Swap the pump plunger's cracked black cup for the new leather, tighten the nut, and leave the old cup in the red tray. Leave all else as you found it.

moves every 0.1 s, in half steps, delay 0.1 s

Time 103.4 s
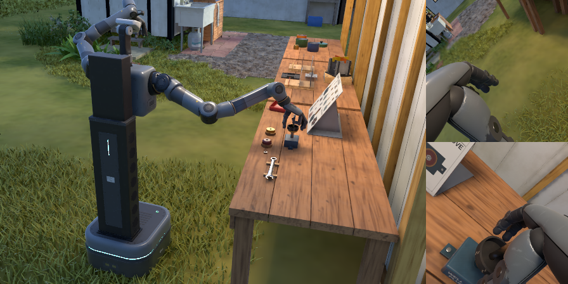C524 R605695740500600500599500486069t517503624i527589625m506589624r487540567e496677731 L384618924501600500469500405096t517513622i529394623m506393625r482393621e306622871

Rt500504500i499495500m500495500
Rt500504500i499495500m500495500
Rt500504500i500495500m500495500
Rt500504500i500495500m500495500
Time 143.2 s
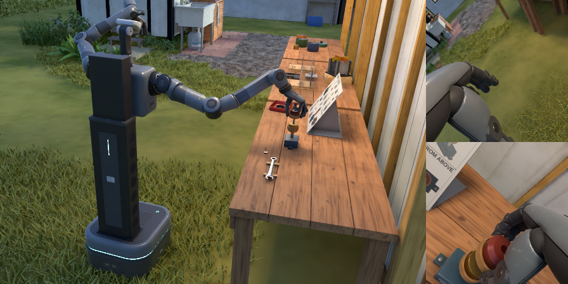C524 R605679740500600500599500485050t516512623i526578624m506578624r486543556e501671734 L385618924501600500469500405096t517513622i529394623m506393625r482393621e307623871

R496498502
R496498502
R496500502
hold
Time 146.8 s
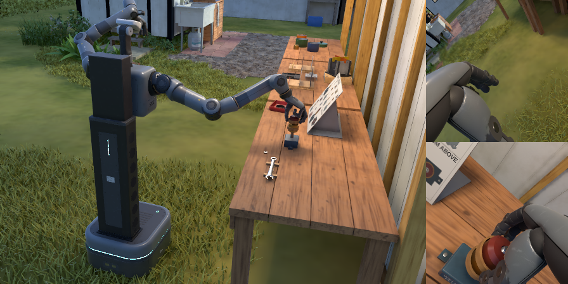C524 R605686740497600502599503485050t517512623i526578624m506578624r486543556e500674735 L385618924501600500469500405096t517513622i529394623m506393625r482393621e307623871

R497502501
hold
R499500502502502501500
R497502501
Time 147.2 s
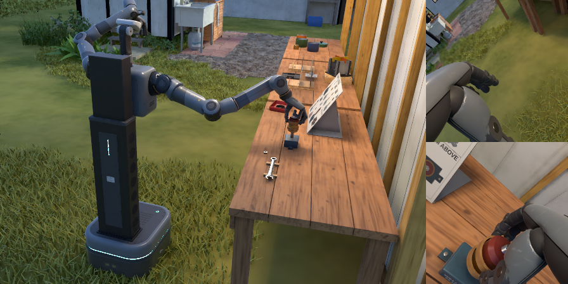C524 R605687740497600502599503485050t517512623i526578624m506578624r486543556e500674735 L385618924501600500469500405096t517513622i529394623m506393625r482393621e307623871

R497502501
R498504499
R498504499500500500500
R498506499
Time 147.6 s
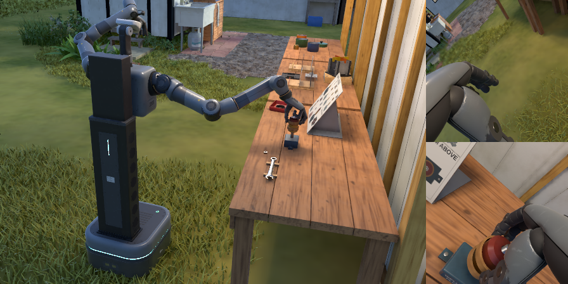C524 R605687740497600502599503485050t517512623i526578624m506578624r486543556e500675735 L385618924501600500469500405096t517513622i529394623m506393625r482393621e307623871

R498506499501500498500
R498504499
R500504500499500497500
hold
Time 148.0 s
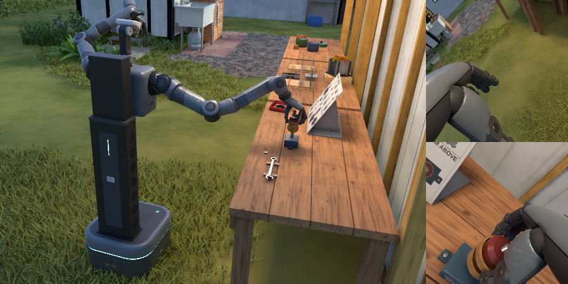C524 R605687740499600503599501485050t517512623i526578624m506578624r486543556e499676734 L385618924501600500469500405096t517513622i529394623m506393625r482393621e307623871

R500498500501500503500
hold
hold
hold
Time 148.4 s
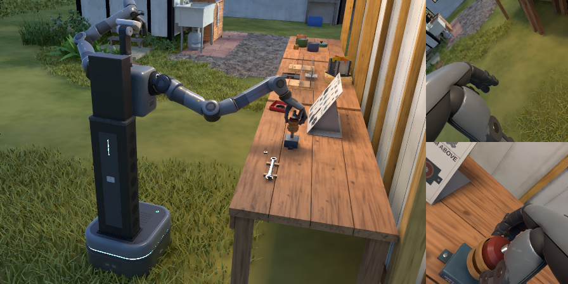C524 R605687740499600502599502485050t517511623i526578624m506577624r486543556e499675734 L385618924501600500469500405096t517513622i529394623m506393625r482393621e307623871

hold
R500500500498500499500
R499500502497498498500
R499500502497498498500
hold
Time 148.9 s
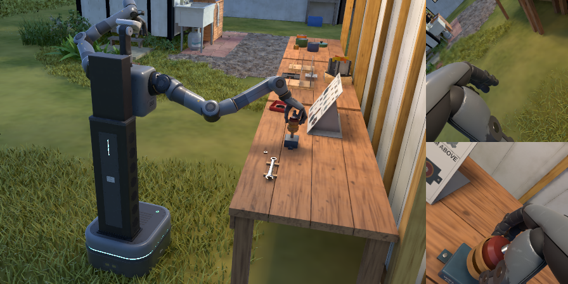C524 R605687740500600501599500485050t517511623i526578624m506577624r486543556e499676734 L385618924501600500469500405096t517513622i529394623m506393625r482393621e307623871

hold
R500488500
R500478500
R500484500
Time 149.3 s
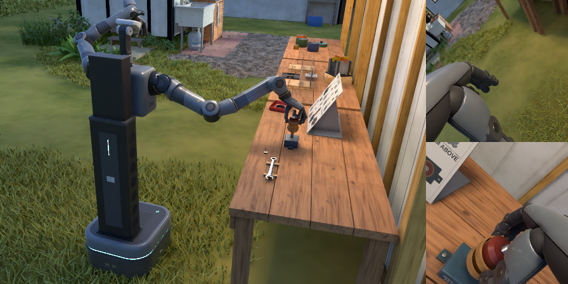C524 R605687740500600500599500486050t517511623i526578624m506577624r486543556e499676734 L385618924501600500469500405096t517513622i529394623m506393625r482393621e307623871

R497498501
R497506501
R500506500
hold
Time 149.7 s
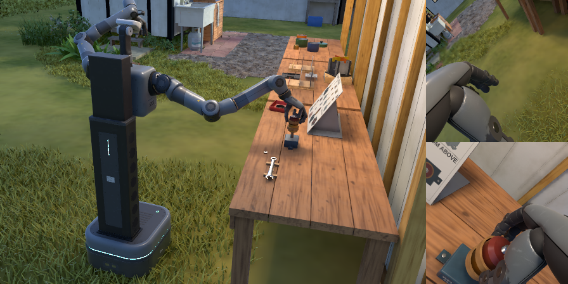C524 R605687740500600501599500486050t517511623i526578624m506577624r486543556e499676734 L385618924501600500469500405096t517513622i529394623m506393625r482393621e307623871

hold
hold
hold
R497498501t501515499i500493500m500492499
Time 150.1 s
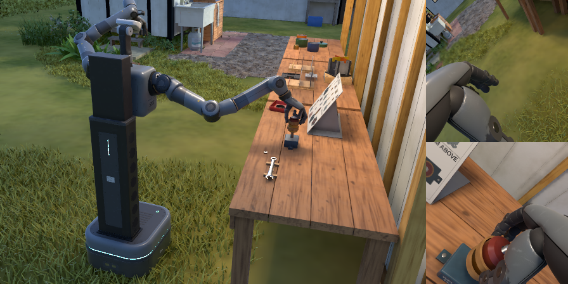C524 R605687740500600500599500486050t517511623i526578624m506577624r486543556e499676734 L385618924501600500469500405096t517513622i529394623m506393625r482393621e307623871

Rt500505500i500498500m500497500
Rt500499500i500501500m500501500
Rt500499500
Rt500498500i500502500m500502500
Rt500498500i500502500m500502500
